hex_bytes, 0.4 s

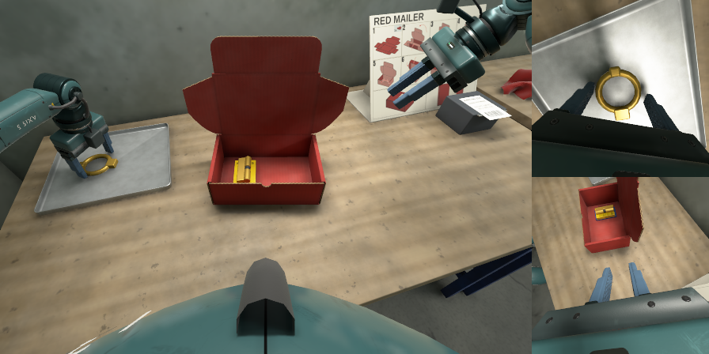R 266 263 459, -61 78 8, 0 -10 99, 30. L -451 464 477, -17 98 6, 30 -1 96, 88. Base. Head 0 48. Camera 1266, 0 74 67, 100 0 0

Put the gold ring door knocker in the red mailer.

800800800800800800B907FB7FC82F800800800332800800800800800
